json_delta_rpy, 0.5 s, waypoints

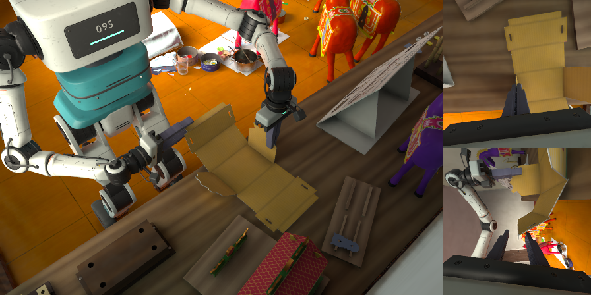R 338 106 116, -7 100 0, -24 -2 -97, 44. L 542 276 87, 0 0 -100, 7 -100 0, 2. Base. Camera 998 -308 951, -49 41 -77, 64 77 0

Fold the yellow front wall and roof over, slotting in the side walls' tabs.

{"right": {"position": {"x": 6.7, "y": -25.6, "z": 2.5}, "rotation": {"roll": -1.2, "pitch": -4.0, "yaw": -0.8}}, "left": {"position": {"x": 0.1, "y": 0.0, "z": -0.1}, "rotation": {"roll": 0.0, "pitch": -0.1, "yaw": 0.0}, "grip": 0.00}, "base": {"forward": 0.1, "left": 0.0, "turn_left": 0.0}}
